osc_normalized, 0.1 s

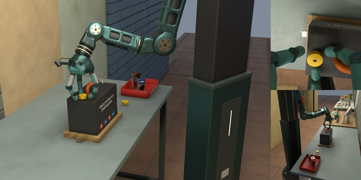R 254 347 957, 0 0 -100, 12 -99 0, 44, tips 0 -32 152, 24 14 152, -26 15 152. Base. Camera -842 1039 1450, 71 -62 -35, -66 -75 0

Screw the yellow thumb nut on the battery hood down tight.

[0.000, 0.000, 0.000, -0.004, 0.004, 0.159, 0.39, 0.000, 0.000, 0.000, 0.006, 0.004, 0.006, 0.000, 0.000, 0.000, 0.000, 0.000, 0.000]
